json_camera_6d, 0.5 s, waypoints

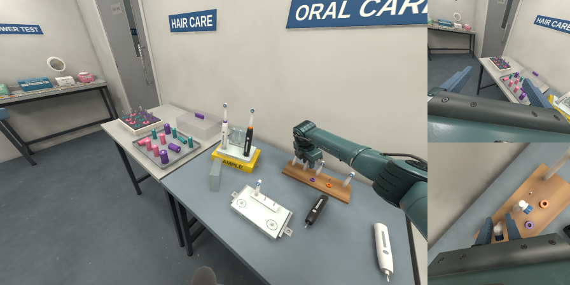R 431 94 695, 44 67 60, 25 55 -79, 28. L -483 -48 296, -16 -39 91, 98 -13 12, 110. Base. Head -3 34. Camera 520, 0 -82 -57
{"right": {"position": [0.431, 0.094, 0.695], "rotation": [0.861, -0.503, -0.076, 0.252, 0.552, -0.795], "gripper": 0.028}, "left": {"position": [-0.483, -0.048, 0.296], "rotation": [-0.075, -0.912, -0.404, 0.984, -0.134, 0.120], "gripper": 0.110}, "base": [0.000, 0.000, 0.000], "head": [-0.052, 0.601]}

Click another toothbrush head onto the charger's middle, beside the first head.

{"right": {"position": [0.430, 0.094, 0.695], "rotation": [0.861, -0.503, -0.076, 0.252, 0.553, -0.794], "gripper": 0.000}, "left": {"position": [-0.484, -0.048, 0.296], "rotation": [-0.075, -0.912, -0.404, 0.984, -0.134, 0.120], "gripper": 0.110}, "base": [0.000, 0.000, 0.000], "head": [-0.051, 0.601]}
